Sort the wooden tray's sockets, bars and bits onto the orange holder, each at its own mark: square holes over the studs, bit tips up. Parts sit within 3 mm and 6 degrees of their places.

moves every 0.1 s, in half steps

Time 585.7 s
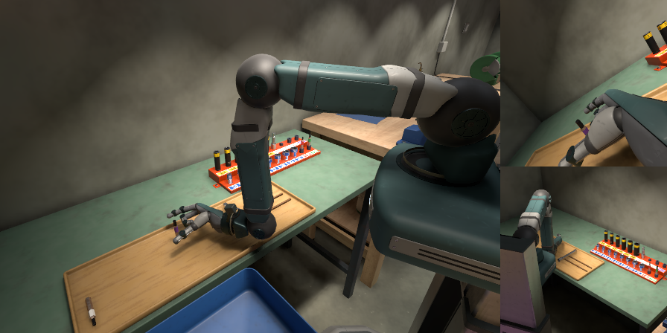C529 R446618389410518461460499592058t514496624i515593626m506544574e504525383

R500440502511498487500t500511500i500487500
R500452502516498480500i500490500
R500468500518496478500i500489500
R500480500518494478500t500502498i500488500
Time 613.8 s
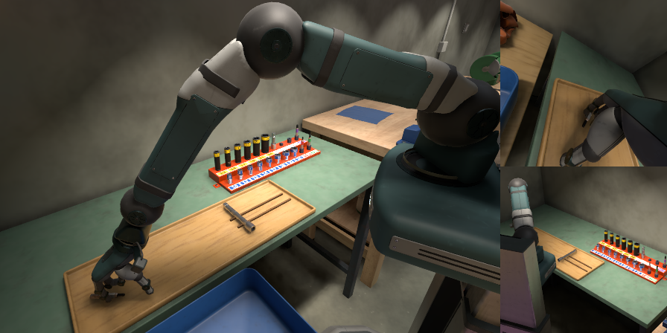C529 R429628346517599501402517493055t516499625i515594626m506543574e507506356

R482498547500508500500
R472500541500508500500
R468500532500506500500
R468498523500504500500
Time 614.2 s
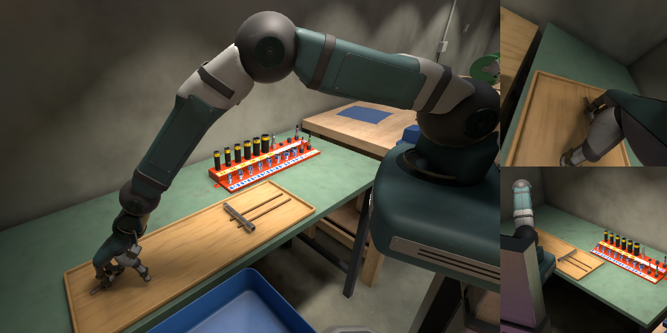C529 R424628355517599500401517498054t516499625i515594626m506543574e506509361

R480494513
R493490506
R498484502
R502482500
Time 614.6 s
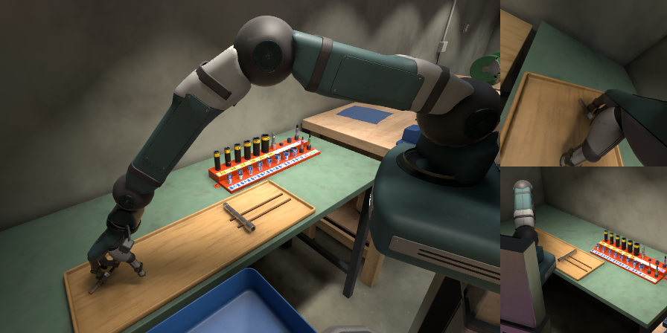C529 R421626356517599500401517499054t516499625i515594626m506543574e505509361

R502488500
hold
hold
hold
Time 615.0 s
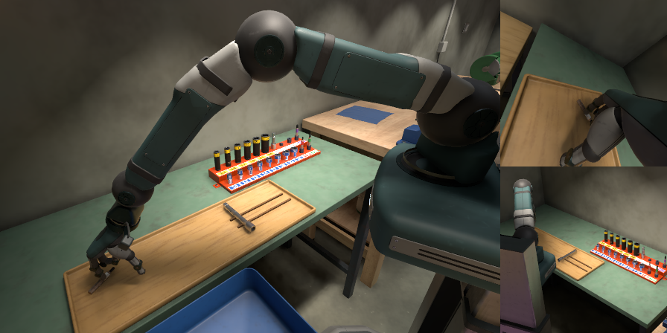C529 R422625356517599500401517499054t516499625i515594626m506543574e506508361

R495486503500500502500t500506498i500492495
R485476505499502506500t500510492i500490490
R474480510500502510500t500512485i501487483
R465496516499502515500t500510485i501490487
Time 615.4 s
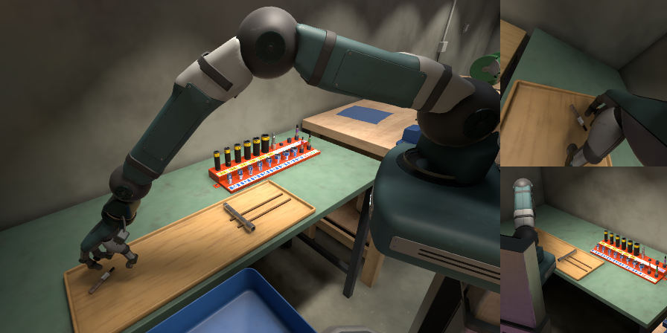C529 R417621358511599500401511499034t516512614i516579612m506543574e506507362

R459510517500502516500t501511489i501490492
R457514518500502518500t501512495i501490498
R461522517500502518500i501489499
R465526516500502516500t501509500i501495500
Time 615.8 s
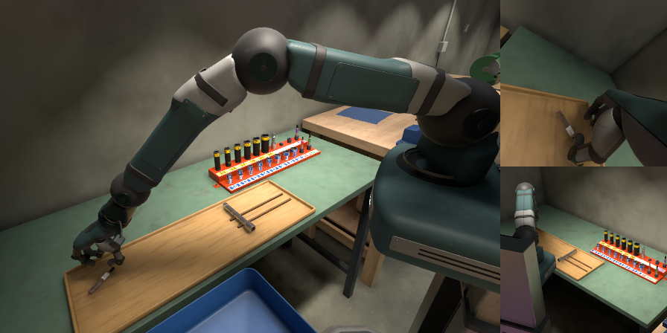C529 R408625361499600500400499501016t517524606i517567608m506543574e504513364

R475526510501502512500t500502500i500500499
R489522505t499497499i500498499m500500499
Rt500499499i500498500m500501500
Rt500502500m500500501
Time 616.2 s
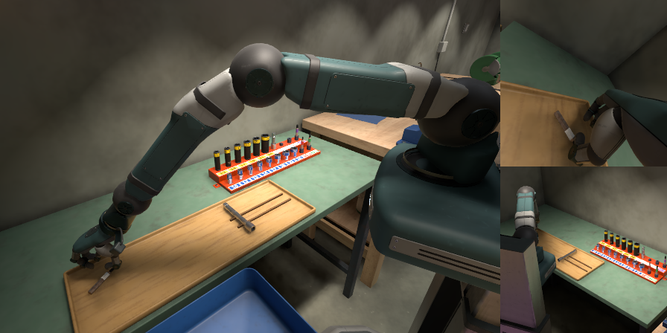C529 R406629362495600500400495502015t517525606i517566607m506544574e503519364

Ri500499501m500500501
Rt501500500
R500500500t501502499i501497499m500500498
Rt501502500i500499500m500500499
Rt500502500i500498499
Rt500500501i500501500m500500501
Rt500501500i500501500
hold
R500498500t499494500i499506500
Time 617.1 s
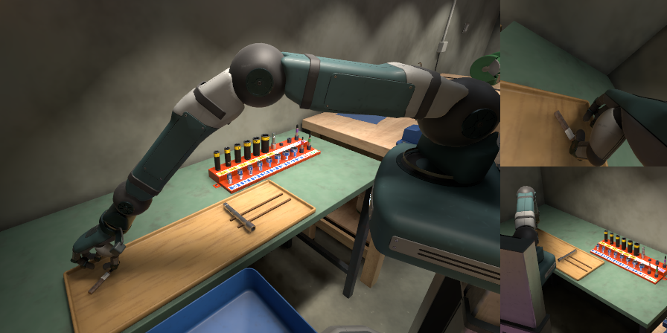C529 R406629362495600500400495502010t518529606i518565607m506543574e503519364

R500484500t497485505i497518506
R504470499t498483513i497525517
R516464498499500496500t499478516i499520516
R532468495499500488500t501483512
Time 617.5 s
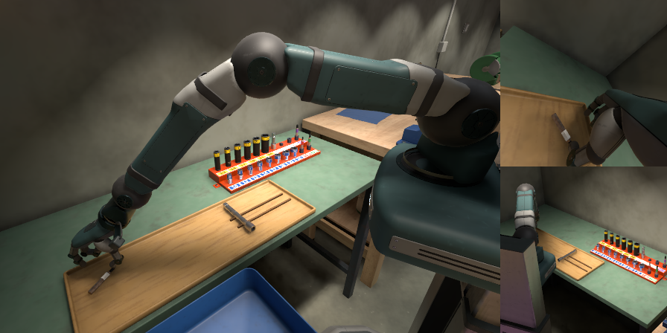C529 R407624362496600500400496502042t516510619i515590623m506543574e504514364

R539474493500498484500i501504502
R545482490500498484500t500496501
R545488490500498484500
R541494491498500484500t499499500
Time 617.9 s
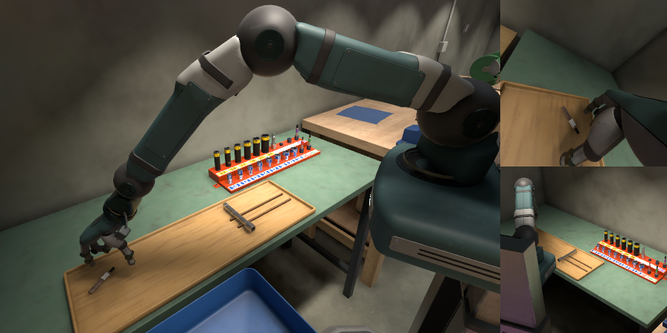C529 R415620360506600500400506501054t516500624i515594625m506543574e507505363

R537502492498500484500
R533510493499498486500
R521514495500498492500
R510514500
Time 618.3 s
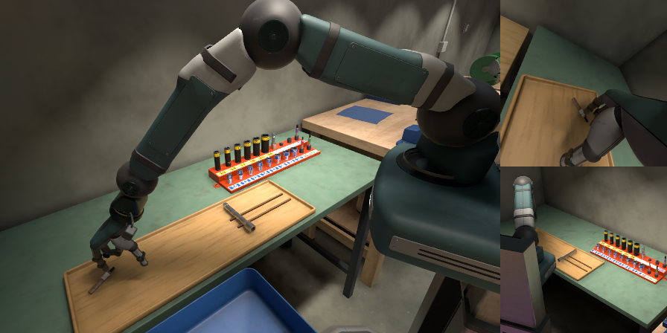C529 R424621359516599500401516500055t515499624i515594625m506543574e507504363

R502510502500500498500
hold
R500500500
hold
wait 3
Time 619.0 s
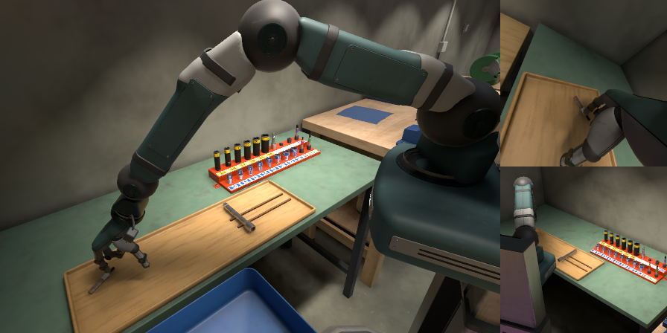C529 R424622359517599500401517500055t515499624i515594625m506543574e507504363

R500514500
R500528500
R500530500
R496522501
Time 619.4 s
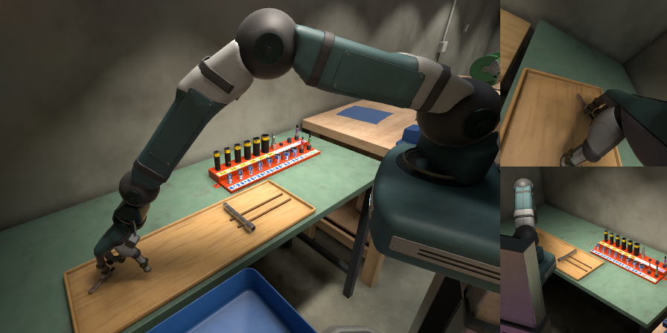C529 R424627359517599500401517500055t515499624i515594625m506543574e506508363

R487510505
R482502510500502500500
R485496507
R493490504
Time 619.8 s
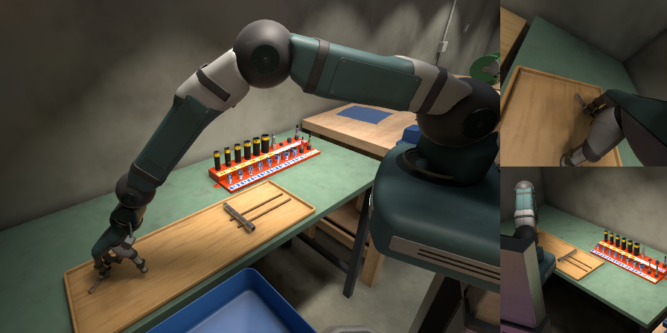C529 R421628360517598500402517501055t515499624i515594625m506543574e505511363

R500484500
R502480500
hold
hold
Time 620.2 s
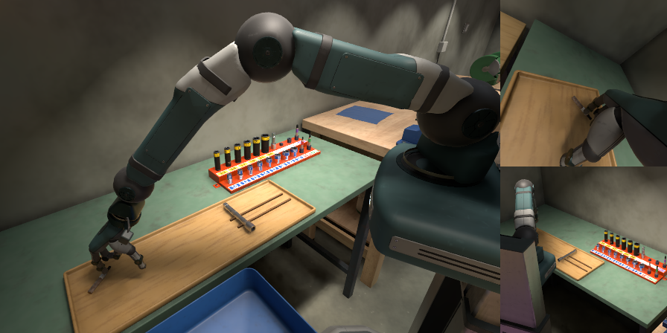C529 R421625360517599500401517501055t515499624i515594625m506543574e506508363

R500500500
hold
hold
hold
R495486503501500504500t500506498i499491494
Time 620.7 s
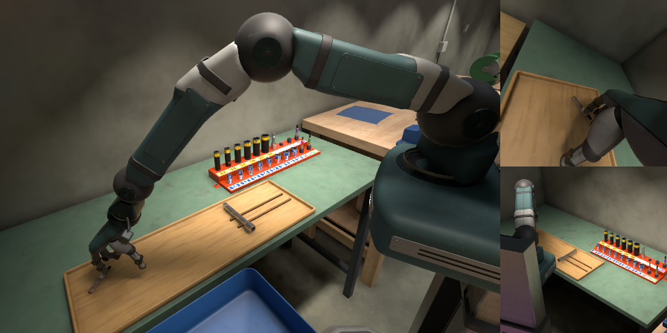C529 R421624360517599500401517501054t515499624i515594625m506543574e506508363

R487476507499500506500t500511492i499488488
R474482512500502510500t500512486i501487483
R465496516499502515500t501511485i502490488
R459508517500504518500t501511489i502490494
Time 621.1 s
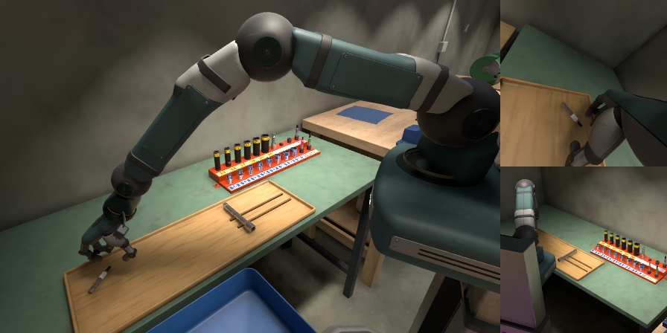C529 R414622363508600500400508502030t516515610i516576608m506543574e506508364

R457514520500504518500t501512495i501490499
R459522519500502518500t501512498i500495500
R465528516502502516500t501509499i500495500
R477526509501500512500t500499500i500499500
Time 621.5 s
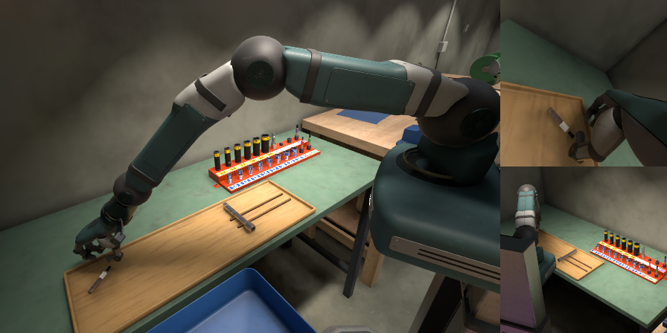C529 R406627366497600500400497504013t517528606i517568608m506543574e504516366

R491520504t499495500i500497499m500500498
R498510502t500499500i500497500m500501500
R500504502t500503500m500500501
Rt501504500m500500501
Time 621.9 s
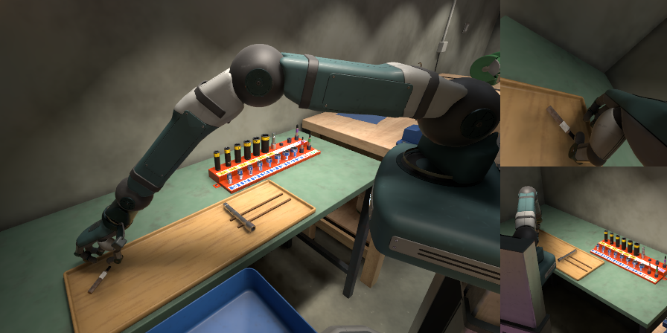C529 R405629367495600500400495504013t517526607i517565608m506544574e503519366

Rt500501499i500498499
Rt501502499i501496499m500500498
R500500500t500500499i500499500m499500500
Rt500502499i500498499m500500499
Rt500501501i500502501m500500501
Rt500501501
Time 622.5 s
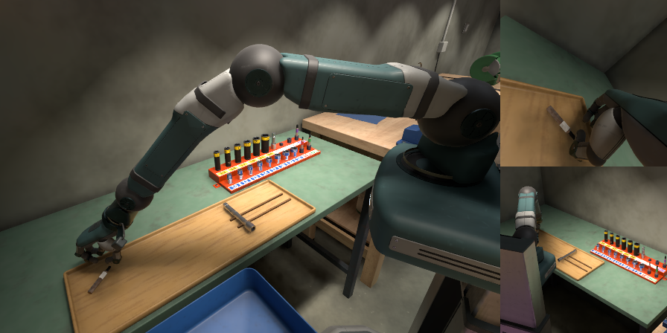C529 R405629367495600500400495504009t517529606i518563608m506543573e503519366

hold
R500500500498502500500
R501504496496504501500
R504508489494506501500
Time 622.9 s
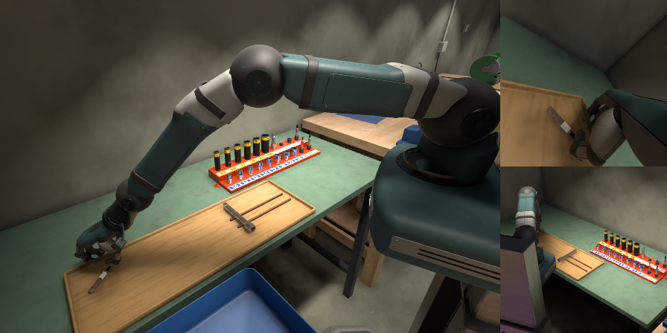C529 R405629366495600499400495506010t517529606i518565608m506543574e503519366

R505510487490510500500
R505512485488512501500
R505510487490510500500
R504510489492508502500
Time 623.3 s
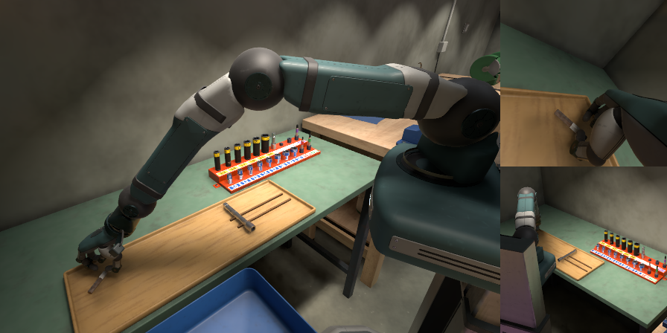C529 R406631363494599492401495514010t517529606i518565608m506543574e503520365

R502514491494506501500
R503518493494506501500
R502516498
R500514500
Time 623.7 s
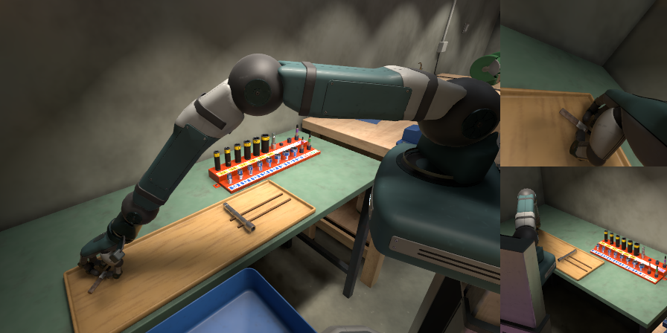C529 R407635361493599489402495518010t517529606i518565608m506543574e502523364

hold
hold
R500504500t500505501i500494500
hold
Rt500504500i500494499
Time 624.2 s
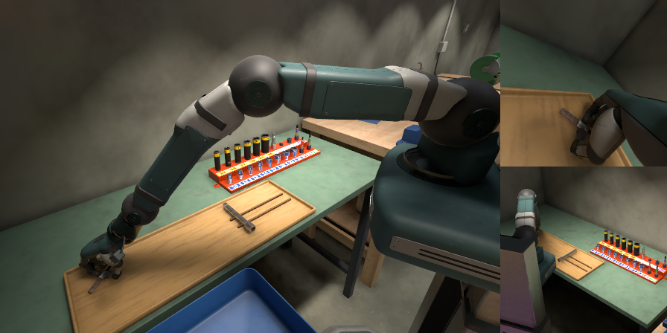C529 R407635361493599489402495518004t517533606i518560608m506543574e502523364

Rt500502500i501494499
Ri501495500
Rt500499501i500499500
Rt500500499i500499498m500500499
Rt500501499i500498498m500500497
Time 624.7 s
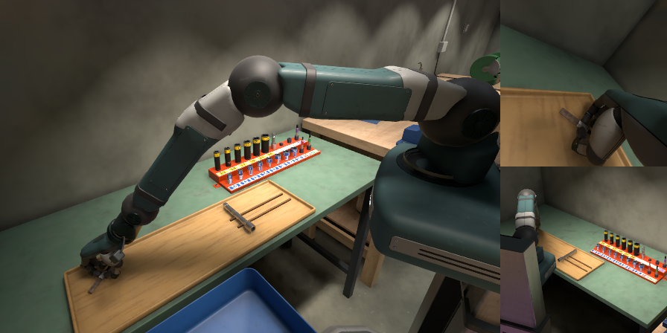C529 R406635361493599489402495518001t518534606i519557608m506543574e502523364

hold
Rt501502500i501496499m500500497
Rm500500497
Rm500500497
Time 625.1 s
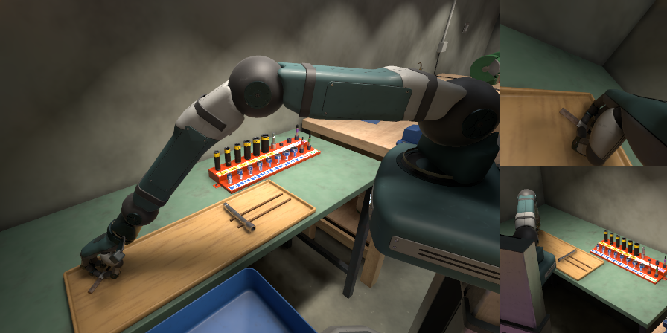C529 R406635361493599489402495518001t518534606i519556608m506544569e502523364

Rt500502499m500500497
R502500500m500500497
R502484500
R500462500502498500500m500501498
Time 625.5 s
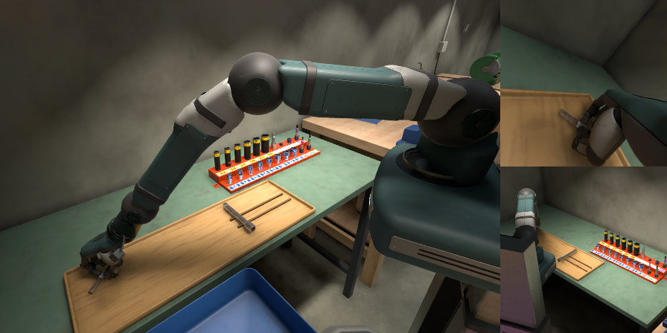C529 R407633361493599489402495517000t518535606i519555608m506544566e502522364

R500434500507494503500t500503499i500496499m500501498
R500418500512488506500
R502428500516482509500
R502450498521478510500
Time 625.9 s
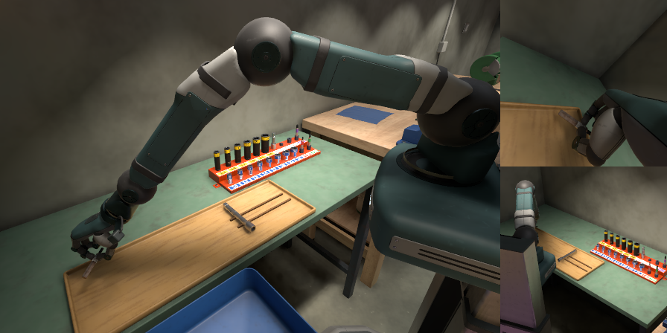C529 R407618362488599497401489506000t518535606i519555608m506545564e505510364

R502470498523476511500
R502484498525474511500
R502492498525476511500
R502496498525476511500
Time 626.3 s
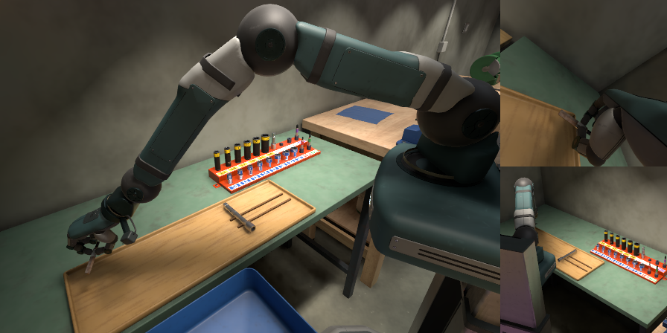C529 R406615362479597512403481486000t518535606i519555608m506545564e507506363

R502500498525478513500
R502500498525478513500
R503502497525478513500
R502500500525480513500
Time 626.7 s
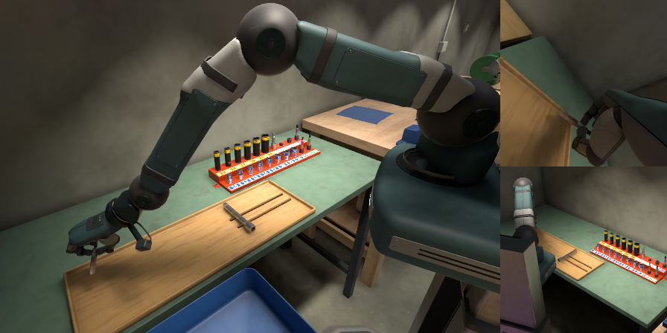C529 R406615362467591525409477466000t518535606i519555608m506545564e507506362

R502500500525480513500
R502500500527480512500
R502502500528480514500
R504502499528482514500
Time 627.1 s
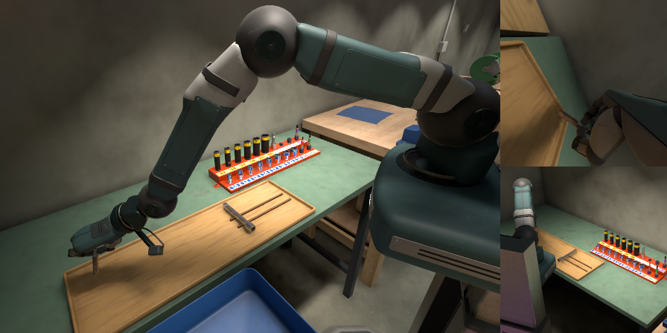C529 R406615362454581537417477449000t518535606i519555608m506545564e506506361

R502502500530482514500
R502502500529482512500
R502502500527484512500
R502502500523488511500
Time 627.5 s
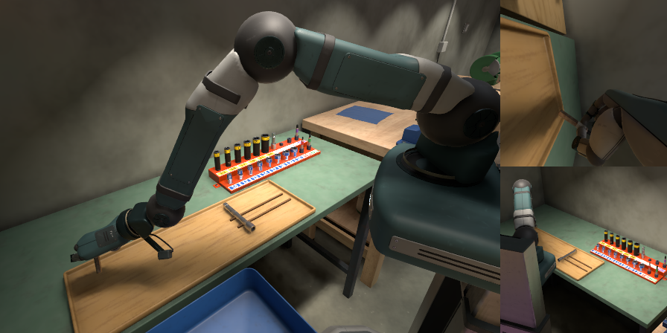C529 R406614362442567546426482435000t518535606i519555608m506545564e506508361

R502502500518490508500
R502502500516492507500
R502502500514494507500
R502502502512494506500
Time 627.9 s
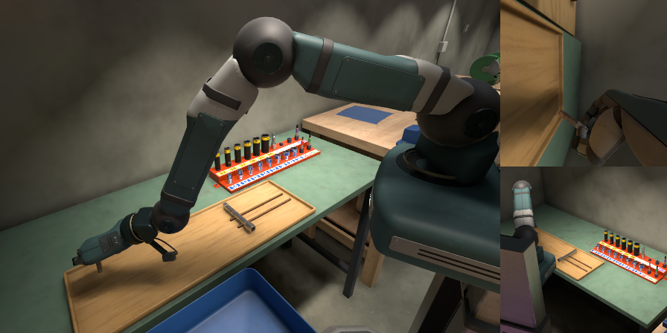C529 R406615362436559550431486429000t518535606i519555608m506545564e505510360

R500500502512494506500
R500500500512494506500
R500502500512494506500
R500502500512496506500
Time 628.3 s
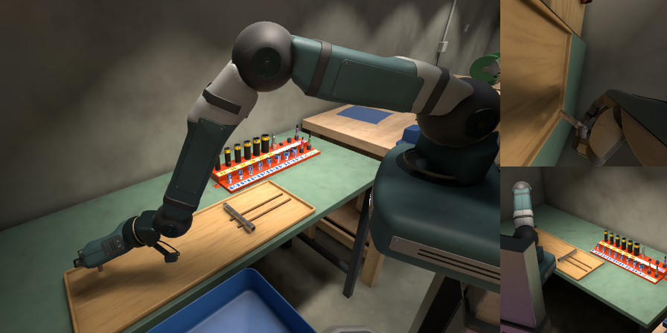C529 R406615363432552552434490425000t518535606i519555608m506545564e505511360

R500502502512496506500
R502502502512496506500
R502502502513496505500
R500502500513496505500
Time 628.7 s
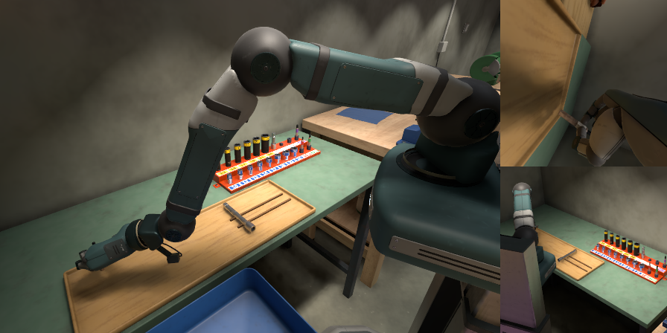C529 R406615363429544554437494422000t518535606i519555608m506545564e504513360

R500504500512496506500
R500504500512496506500
R502506500512496506500
R502508502512496506500
